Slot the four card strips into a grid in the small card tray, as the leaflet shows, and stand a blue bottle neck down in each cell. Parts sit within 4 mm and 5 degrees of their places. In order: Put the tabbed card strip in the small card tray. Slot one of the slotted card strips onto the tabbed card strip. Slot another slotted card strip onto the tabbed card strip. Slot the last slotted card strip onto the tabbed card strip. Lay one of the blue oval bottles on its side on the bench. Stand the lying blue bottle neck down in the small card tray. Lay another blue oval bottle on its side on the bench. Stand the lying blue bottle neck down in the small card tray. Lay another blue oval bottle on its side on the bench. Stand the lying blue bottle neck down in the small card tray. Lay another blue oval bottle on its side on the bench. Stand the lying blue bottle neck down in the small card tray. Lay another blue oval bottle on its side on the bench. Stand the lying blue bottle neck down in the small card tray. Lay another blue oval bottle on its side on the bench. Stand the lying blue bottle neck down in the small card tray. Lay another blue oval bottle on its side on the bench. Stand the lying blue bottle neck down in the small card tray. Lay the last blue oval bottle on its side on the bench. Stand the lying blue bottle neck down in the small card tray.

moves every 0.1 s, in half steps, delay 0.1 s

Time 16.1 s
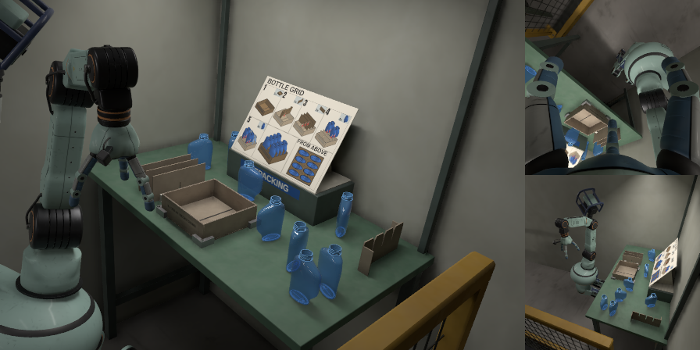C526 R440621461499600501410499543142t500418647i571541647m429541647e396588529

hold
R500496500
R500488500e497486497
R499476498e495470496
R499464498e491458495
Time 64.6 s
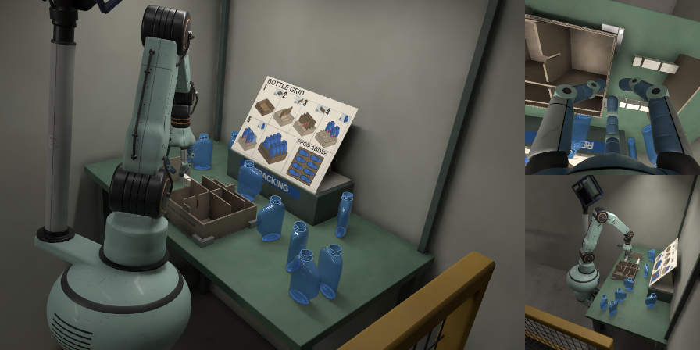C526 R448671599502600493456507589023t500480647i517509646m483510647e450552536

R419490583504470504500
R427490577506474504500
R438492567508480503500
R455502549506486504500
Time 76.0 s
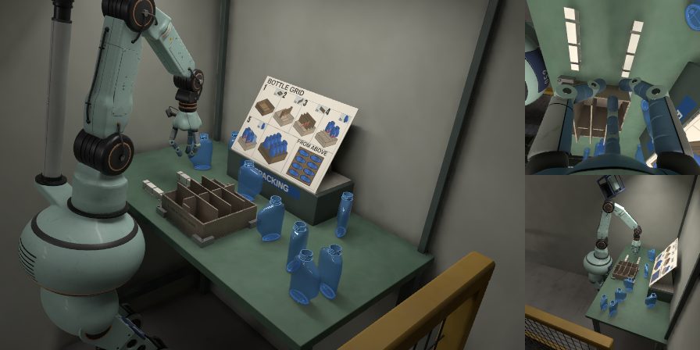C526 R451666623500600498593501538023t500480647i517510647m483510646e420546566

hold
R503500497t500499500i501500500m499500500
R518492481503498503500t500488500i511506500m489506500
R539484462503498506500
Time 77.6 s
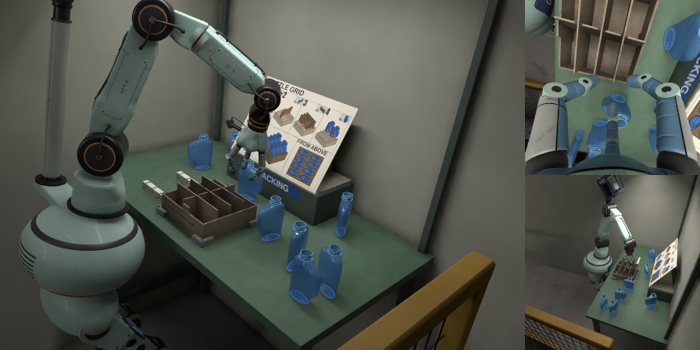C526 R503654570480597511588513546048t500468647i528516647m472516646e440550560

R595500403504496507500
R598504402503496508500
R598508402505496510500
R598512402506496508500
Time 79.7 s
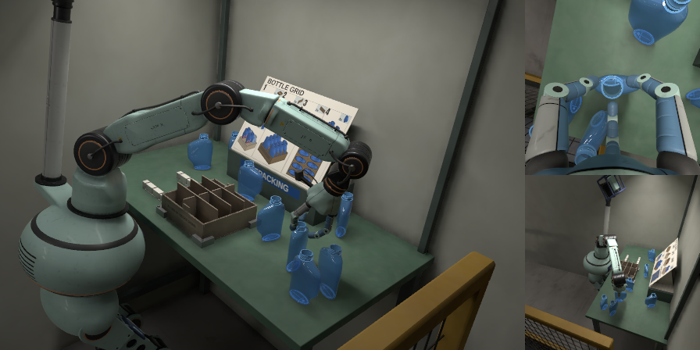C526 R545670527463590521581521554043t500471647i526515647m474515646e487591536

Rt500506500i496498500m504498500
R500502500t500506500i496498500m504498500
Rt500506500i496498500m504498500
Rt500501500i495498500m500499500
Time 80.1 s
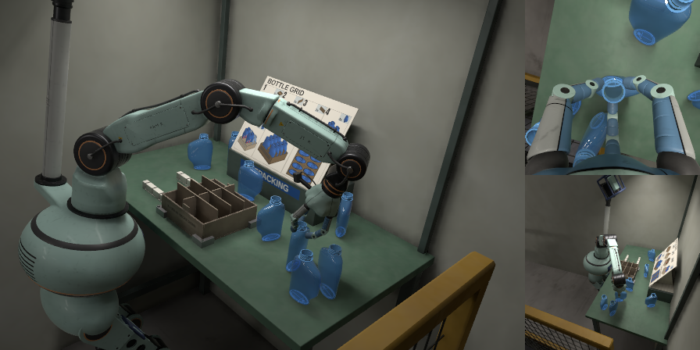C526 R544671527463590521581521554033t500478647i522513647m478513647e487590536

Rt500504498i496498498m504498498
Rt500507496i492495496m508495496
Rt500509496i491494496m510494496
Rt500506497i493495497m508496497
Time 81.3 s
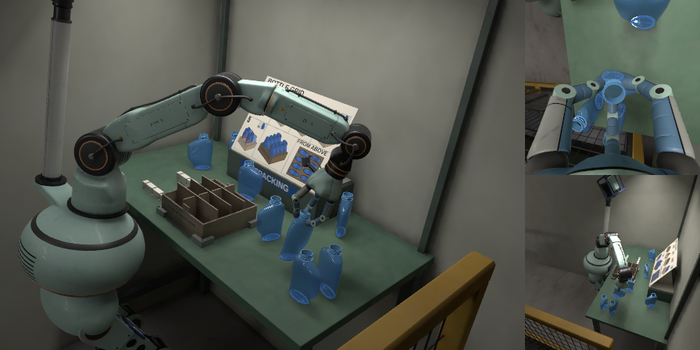C526 R545662528461592504591538515028t500480646i520512646m481511646e485587541

R474526495444560507500i490492495
R469530492444558504500
R463534490442556503500t500509496
R459536488438556499500m507495497
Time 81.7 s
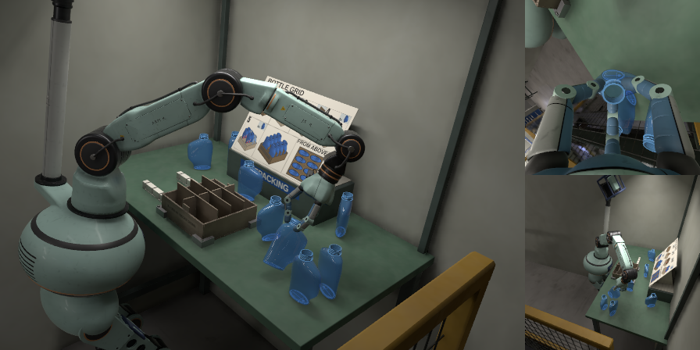C526 R538668526454587485583537459028t500480646i520511646m481511646e485586546

R453538486438554496500
R449540482436550492500
R443542479436548489500
R436548478436544486500
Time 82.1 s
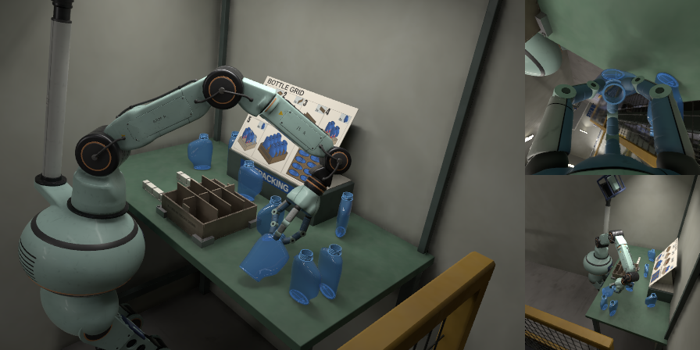C526 R527676522447577464559504420028t500480646i520511646m481511646e485586551

R434556476440538485500
R450562483459526488500
R473562491479512494500
R490556499491504497500
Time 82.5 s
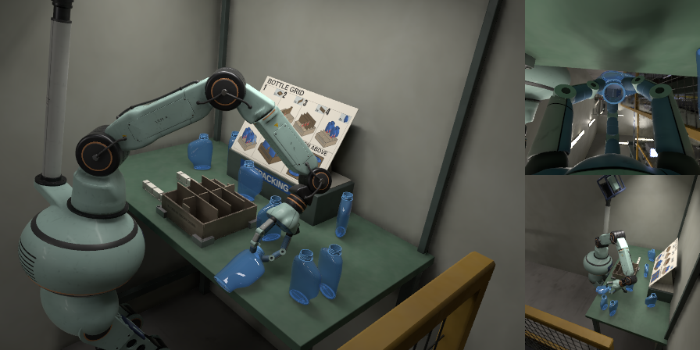C526 R515688517443566451538468413028t500480646i521512646m481511646e486587554

R502542504
R504526504
hold
Rt500508497m512493496
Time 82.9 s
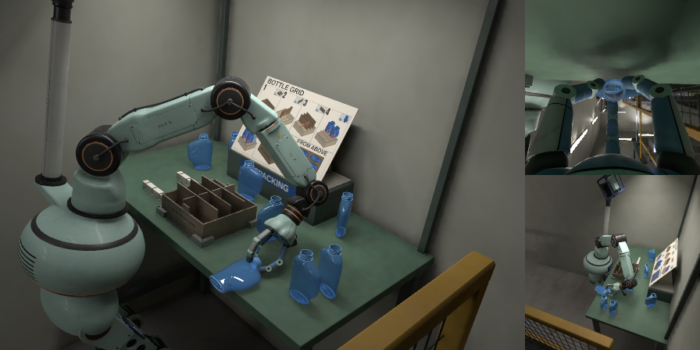C526 R515695517443564449537465414032t500479646i522511647m477514646e489593555

hold
Rt500506498i491495496m510495497
Rt500502499i497499499m503498499
R500500500t500499500i501501500m499501500
R500498500t500497500i503502500m497502501
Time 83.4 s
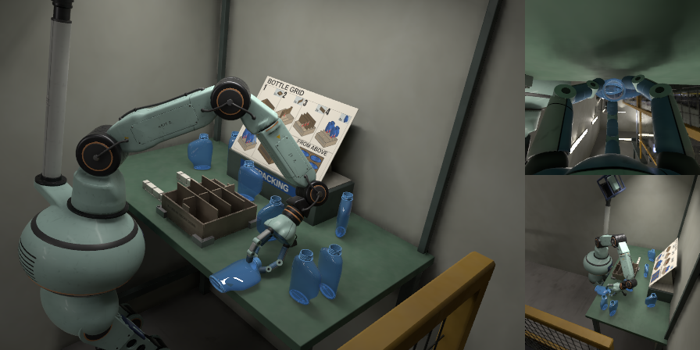C526 R515695517443564449537465414033t500479647i523511647m477513646e489594555

Rt500496499i504502499m495503500
Rt500491499i505503499m493504500
Rt500493500i503503500m496502500
Ri501502500m501499500
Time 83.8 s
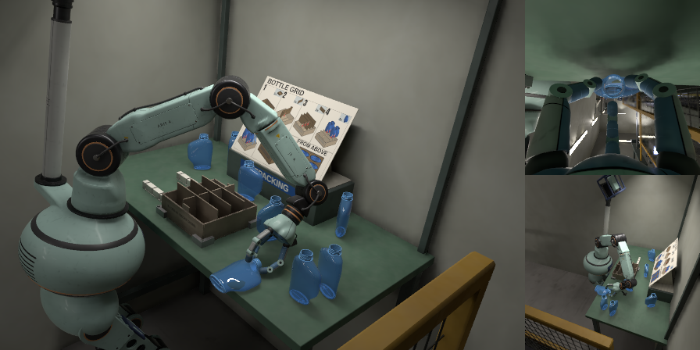C526 R515695517444565450537466414043t500473646i526514647m472516646e489593555

hold
R501496501i499500500
R506478503501500499500
R509458503505500494500t500494500i505503500m495503501
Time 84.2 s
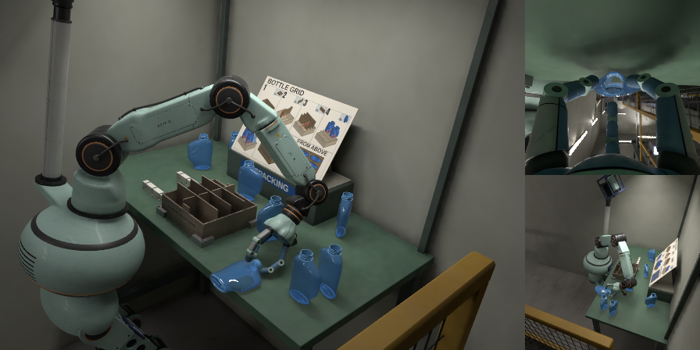C526 R515695517444566450537466414047t500469647i527516647m473515646e489592555

R507452496515502481500t500493500i506504500m494504501
R502456486527502468500t500494500
R499462475536504459500m497502500
R498468468537504455500
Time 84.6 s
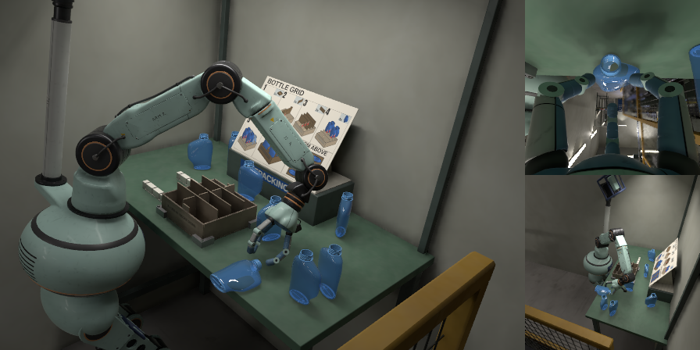C526 R517686517453578458532471410058t500463647i532519647m468518647e481580552

R495472459538504454500
R487476452540506455500
R474482440538508456500
R461490433536508459500
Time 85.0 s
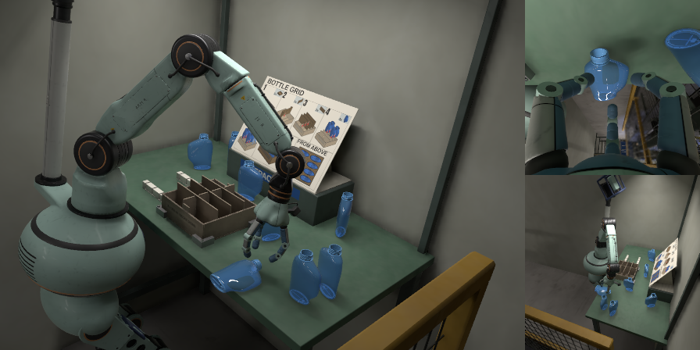C526 R516681509481597485522489403061t500462647i533519647m467519647e465564543

R449502435533508462500
R440512441534506464500
R436520451536506462500
R438524461536506462500
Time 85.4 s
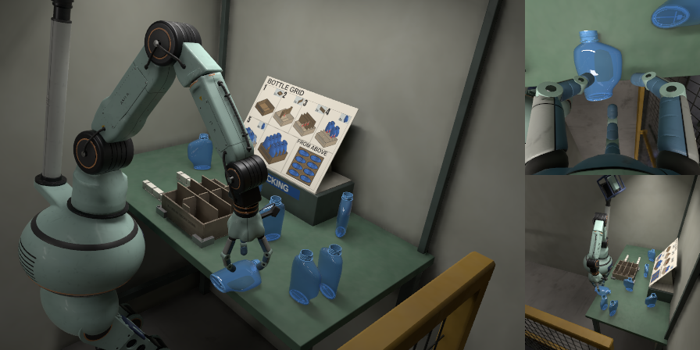C526 R507681497510599512516510402061t500462647i533519647m467519647e454558531

R444526472538504459500
R454526479541502456500
R463524484543502455500
R470522488541502456500
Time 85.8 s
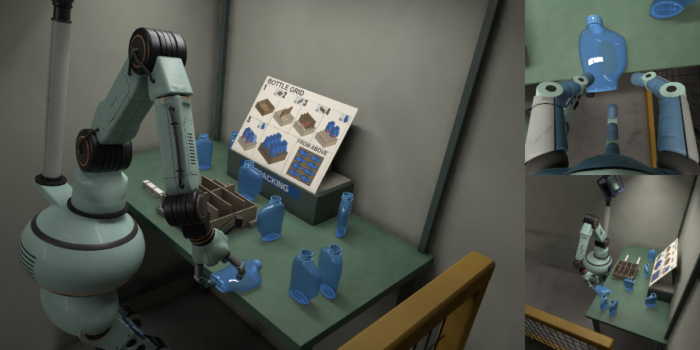C526 R495686491539584538518533407061t500462647i533519647m467519647e449562512

R476522494541502456500
R479522496543502455500
R480522498543500458500
R482524499543500458500
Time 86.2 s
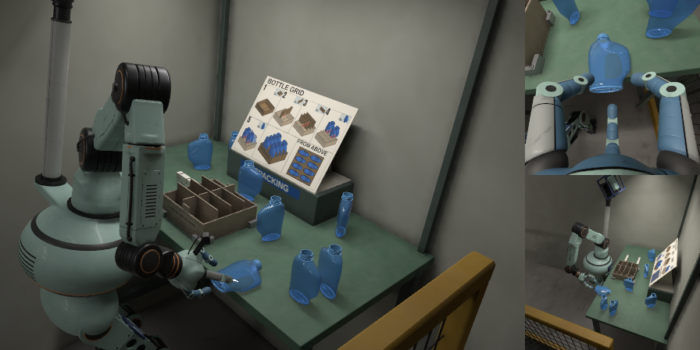C526 R491689490563552558531552420061t500462647i533519647m467519647e446577489

R484526502538500459500
R489528503534500464500
R495526506526500475500
R499524507518500484500
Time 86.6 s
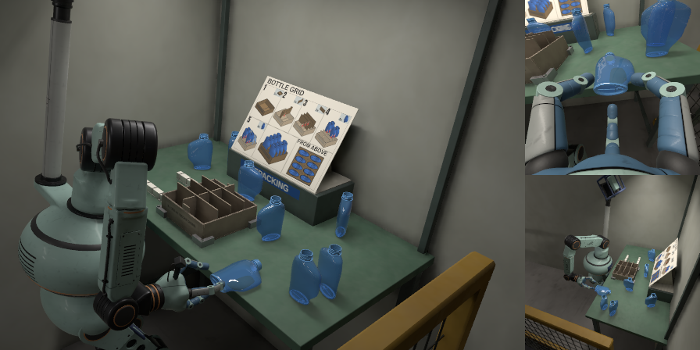C526 R487693490573513567548561437061t500462647i533519647m467519647e444602471

R502516507510500490500
R500508506
R499504501501500499500
R500502500
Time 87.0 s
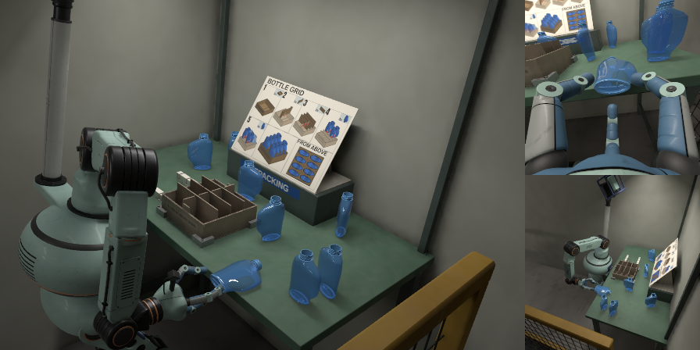C526 R487697491574501568553563442061t500462647i533519647m467519647e446611468

hold
hold
hold
R512504511499500499500
R523508522497498500500
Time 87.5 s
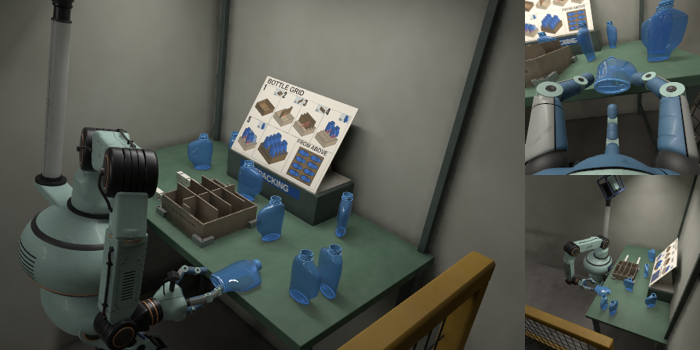C526 R487697491574500568553563443061t500462647i533519647m467519647e446612468

R528506526497498500500
R523502522t500505500i495497500m505497500
R516500515
R509500508t500505500m505497500
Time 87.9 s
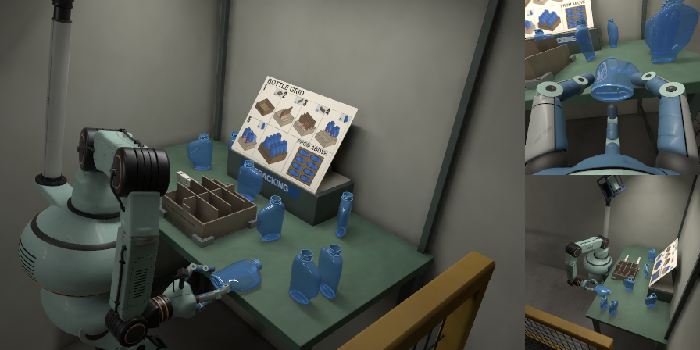C526 R493698496573501569554561442059t500463647i532519647m467519647e451612470

R504500504t500505500i495497500m505497500
Rt500505500i495497500m505497500
Rt500505500m505497500
Rt500501500i499499500m505497500
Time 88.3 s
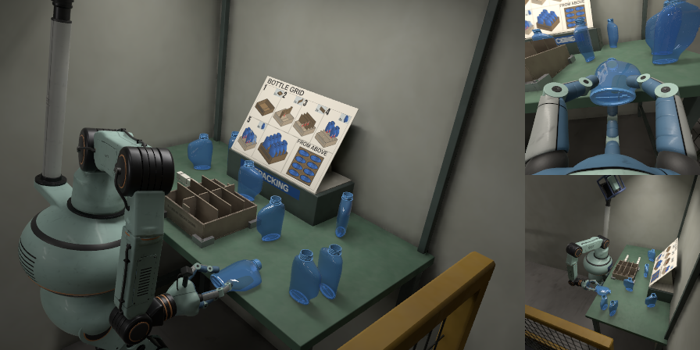C526 R494698497573501568554562442045t500470647i526515647m474515647e453612471

Rt500501499i498499499m502499499
Rt500505499i494496498m505497498
Rt500508498i491495497m508496497
Rt500508498i490495497m509495497
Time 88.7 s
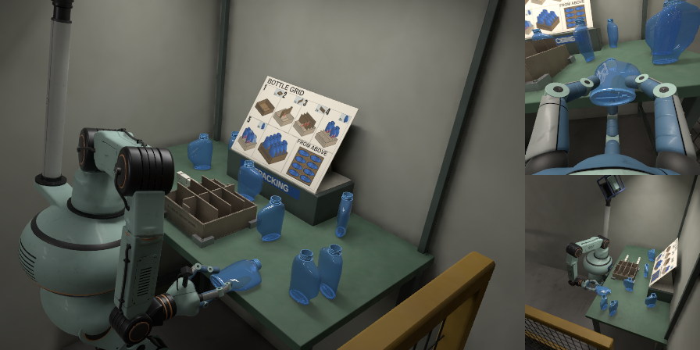C526 R494698497573501568554561442041t500471647i525514647m476514647e452612471

R501496499i491496497
R503476500t500504498i495500498m506495497
R504450504499500501500
R517422516493500507500t500503499i496501499
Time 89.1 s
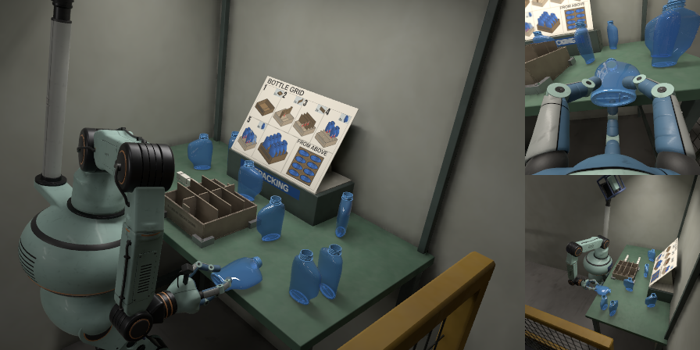C526 R494694497573501568553561442038t500473646i523512646m476514647e452610472

R533404529485500513500m508494497
R539400537478498520500t500504499i495500499m509494497
R539402540472498526500t500505498i494499498m510493496
R537410543470498529500
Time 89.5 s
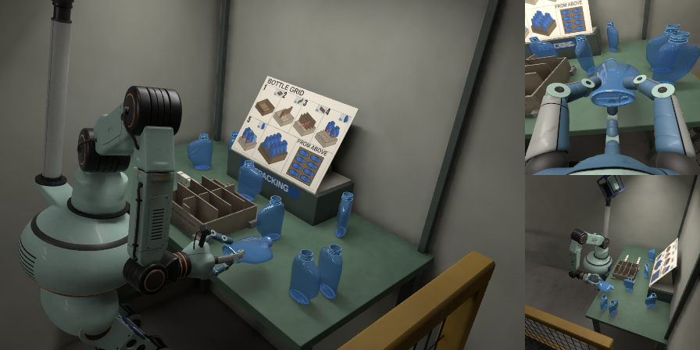C526 R501675503571519567546560434038t500473646i523513646m475514647e453585487

R532414547468498531500m509494496
R530414553467500529500m509494497
R527416559468500528500
R525416567470498529500
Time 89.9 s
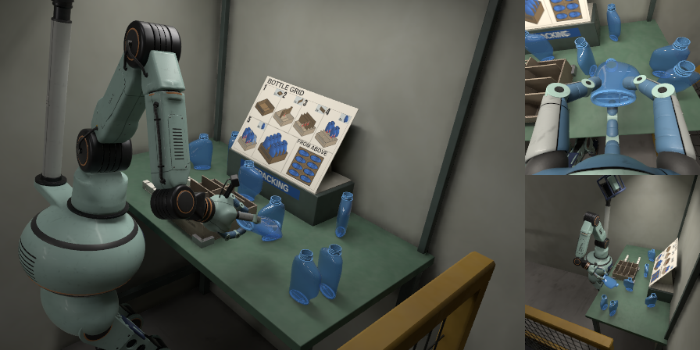C526 R508658514563550559534551421038t500473646i522513646m475514646e446558518

R520418574470498529500
R515424583470498529500
R511428590471496528500
R504432600473496529500i494500499
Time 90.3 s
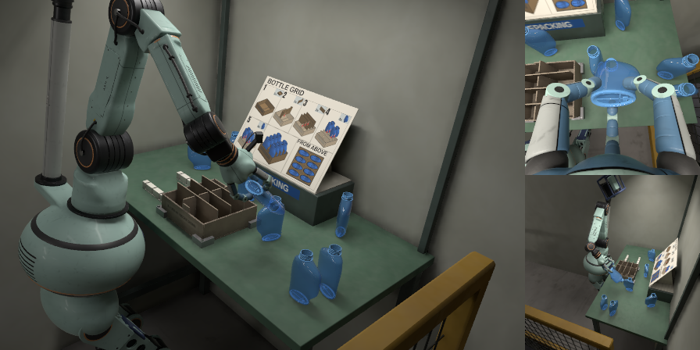C526 R511642530548575546526538411038t500473646i522513646m475514647e430546547

R497438608474498528500
R488448615472498526500
R479456621474496528500
R470468623475496526500
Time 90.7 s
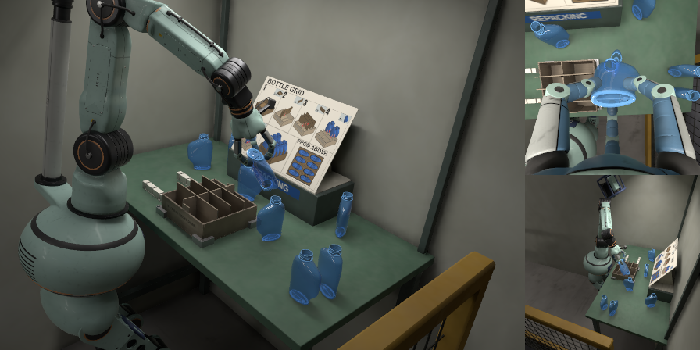C526 R509630553530591528522522405038t500473646i522513646m475514647e413544560

R461480623477498525500
R451494622478498526500
R443506619478496526500
R435520612481496523500i495500499m510493496
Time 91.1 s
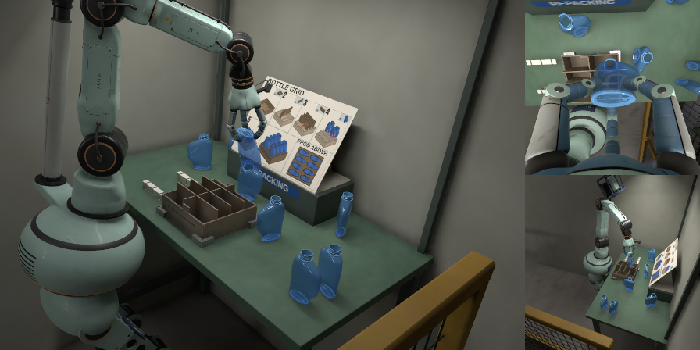C526 R500626579513599510521507403038t500473646i522513646m475514647e408544557

R428532605485496522500
R426544587491498516500
R433550568496500510500
R448550547
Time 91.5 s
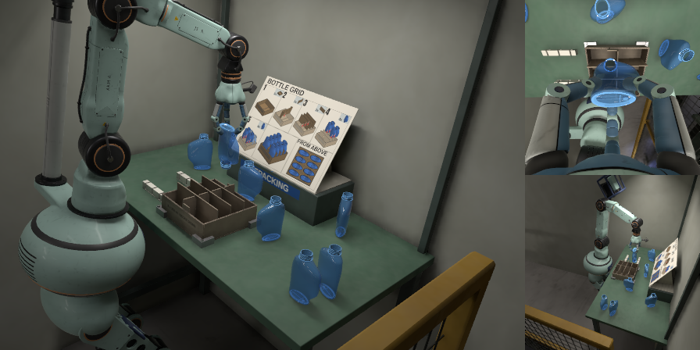C526 R485633600502600499523499403038t500473646i522513646m475514647e413544557

R471542525
R488528513
R495514506
hold
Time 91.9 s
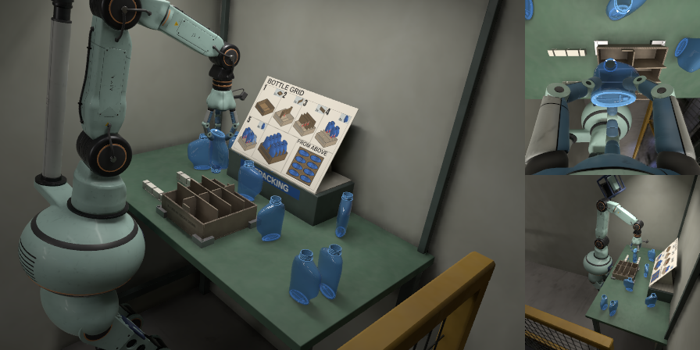C526 R479640605500600499523499403038t500473646i522513646m475514647e414544557

R499502499
hold
hold
hold
R506520508492496500500
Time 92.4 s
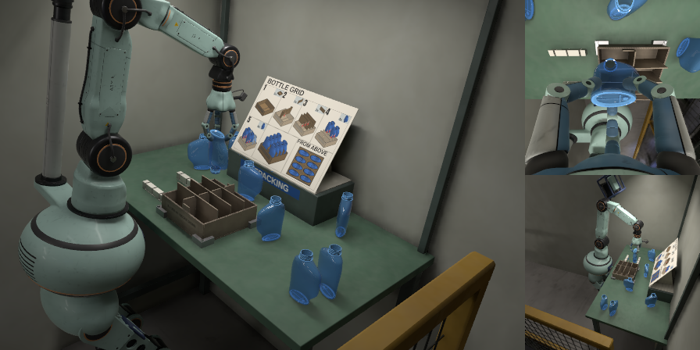C526 R479641605500600499523500403038t500473646i522513646m475514647e415544557

R510540515484494499500
R509554514489496500500
R503558506
R499560499500500500500
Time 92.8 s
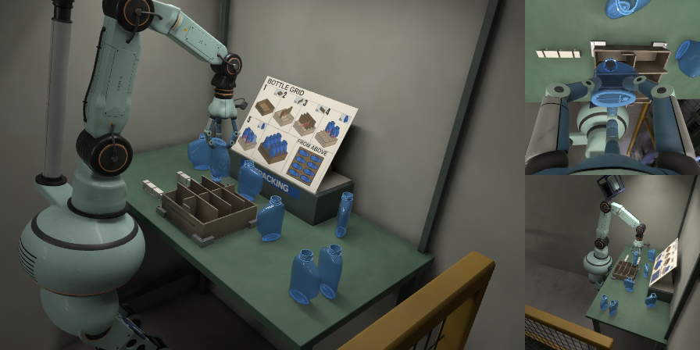C526 R481650607500600492526492404038t500473646i522513646m475514647e421545562

R499560499
R500560500
R501560501
R500552500
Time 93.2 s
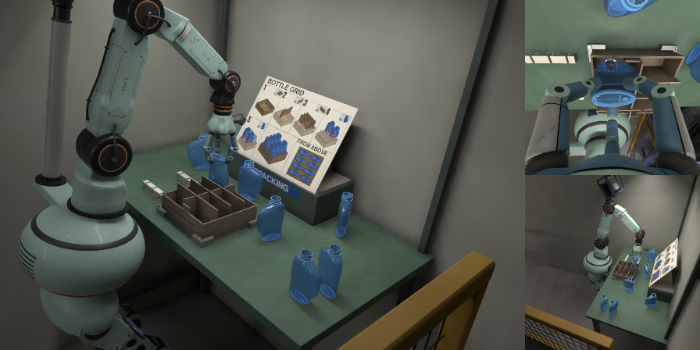C526 R480663607499600492526492404038t500473646i522513646m475514647e426547567

R500542500
R500524500
R500506500
hold
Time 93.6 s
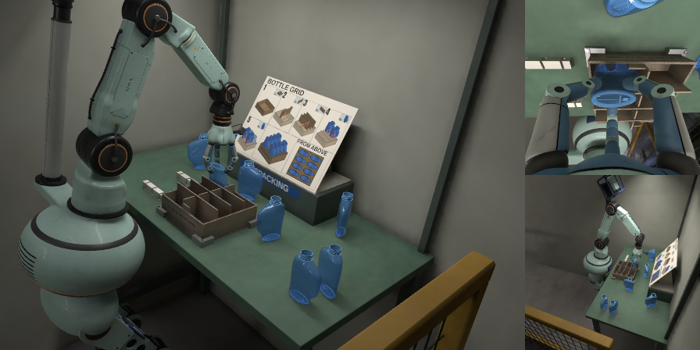C526 R480670607500600492526492404038t500473646i522513646m475514647e431549571

hold
Rt500503500i496500499m508495497
Rt500501500i499500500m503498499
Rt500499500i501501500m499500500
Rt500497500i503502500m497501500
Rt500495500i505503500m496502500
Rt500491500i509505500m495504500
Rt500494500i507503500m497503500
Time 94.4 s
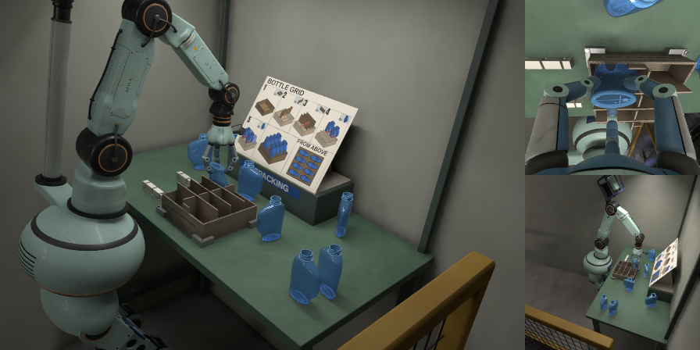C526 R480670607500600492526492404044t500470646i524515646m472515647e431549571

hold
hold
hold
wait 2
R500476500
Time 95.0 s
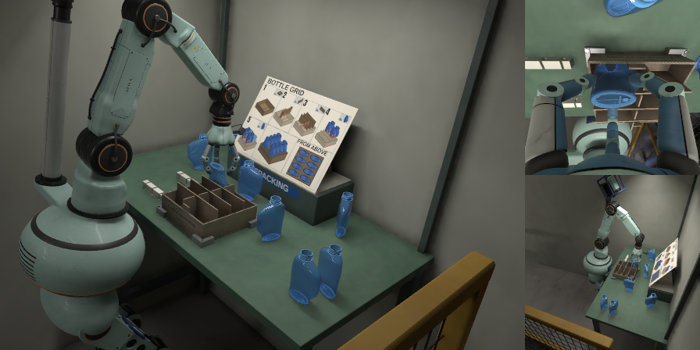C526 R480670607500600492526492404056t500464646i531518646m469518647e430549571

R505452494499502499500t500504501i497498501m503498500
R523442470500516497500t500503500i496498499m505497499
R545450441501530499500t500503500i497498500m503498500
R566460419501538499500t500503499i496498499m504497499
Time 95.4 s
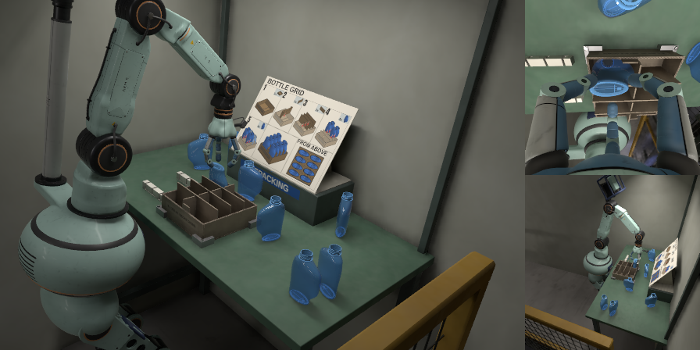C526 R482662604500600492521492403051t500467647i529517647m471517647e427547567

R575474409501540499500t500500501i501500500m500500501
R579482404501540499500t500500501i500500501m499500500
R578488403500538497500t500499500m499501500
R576492402500536497500
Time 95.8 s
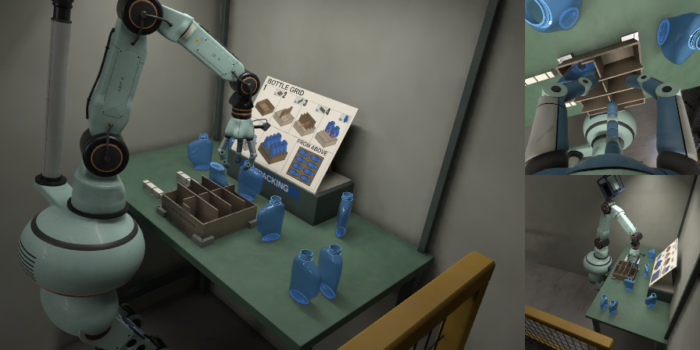C526 R498655586499600495492495400048t500468647i528516646m473515647e428547563

R579492402500534497500
R582494399500532497500
R581498400500532497500
R579498402500532497500
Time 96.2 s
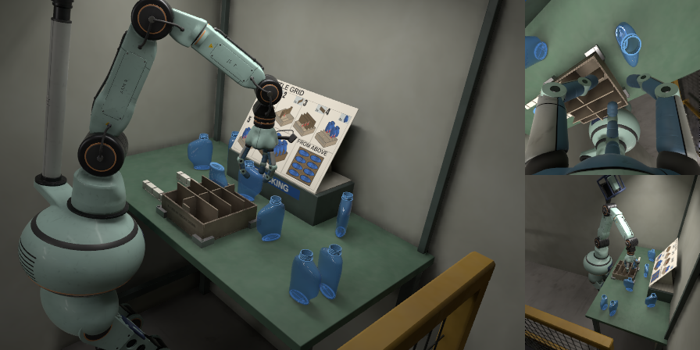C526 R514653565499600496467496406048t500468646i528516647m473516646e438550561

R579500402499530499500
R581500400499530499500
R582502399500532497500
R581504400500534497500
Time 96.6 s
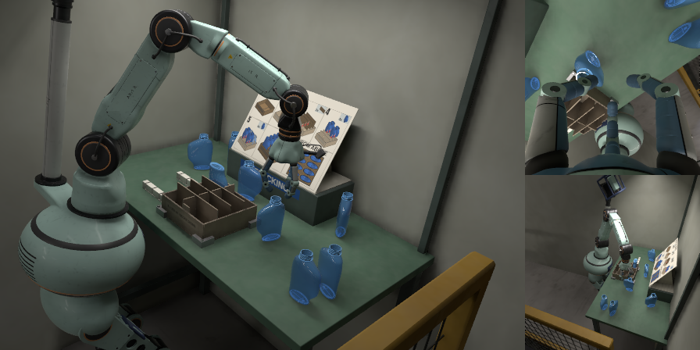C526 R531653544498600497446497416048t500468646i528516647m473516646e453556555

R581506400500536497500
R579508402500538497500
R578512403501540499500
R572516409501540499500
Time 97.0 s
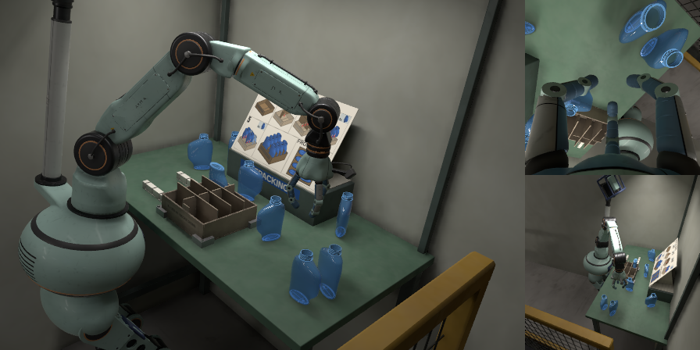C526 R549653522499600499425498433048t500468646i528516647m472516646e468567544

R564522420501538499500
R545526444501528499500
R529526467499516499500
R514518485499508499500
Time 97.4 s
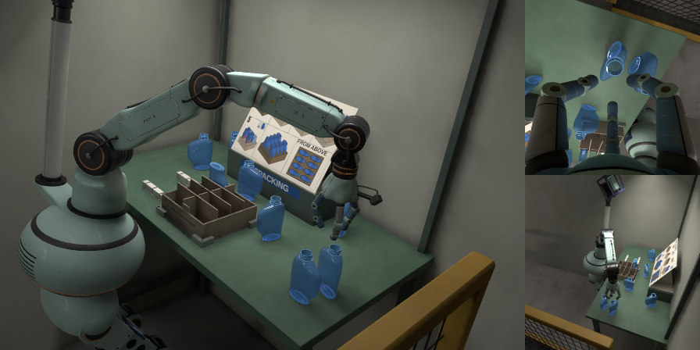C526 R562657505498600501410499455048t500468646i528516647m473516646e481583533

R505510494
hold
hold
hold
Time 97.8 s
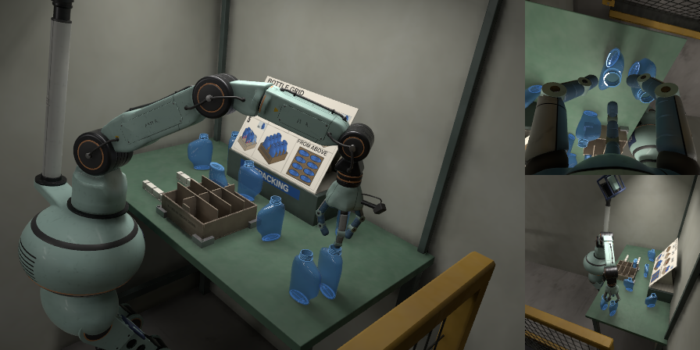C526 R564660503499600500409499459048t500468646i528516647m473516646e483586531

hold
hold
R500518500500502500500
R503538500500504500500
R503544500
